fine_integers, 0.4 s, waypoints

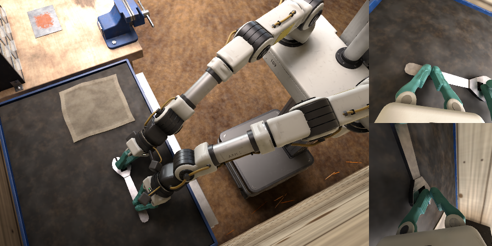R 767 9 29, 84 12 -52, 52 7 85, 0. L 764 134 22, 75 5 -66, 7 -100 0, 0. Camera 732 300 813, -21 -38 -90, -90 43 3
76737,912,2873,15010,17329,9701,0,76375,13412,2204,-28377,-1014,-12767,0

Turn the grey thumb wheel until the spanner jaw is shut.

76750,2296,2854,15058,17382,9640,0,76442,13454,1491,-28440,-1029,-12636,0
